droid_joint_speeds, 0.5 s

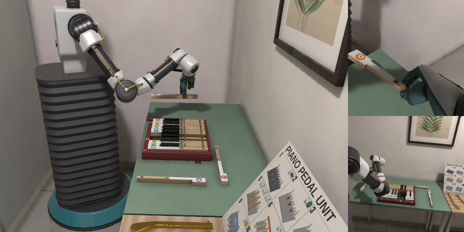R joints 25 31 100 68 -99 -51, 477 -284 108, 1 3 -100, 35 93 3, 8, tips 15 35 124, 24 58 125, 6 58 125, -10 42 56, -22 42 51. Torso joints 354. Base. Camera -153 -1617 665, 36 83 -42, 92 -39 2

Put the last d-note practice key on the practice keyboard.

[0.00, 0.02, -0.02, 0.02, 0.01, -0.01, 1.00, 0.000, 0.000, 0.000, 0.000, 0.000, 0.000, 0.000, 0.000, 0.000, 0.000, 0.000, 0.000, 0.000, 0.000, 0.000, 0.000, 0.006, -0.052, -0.171]
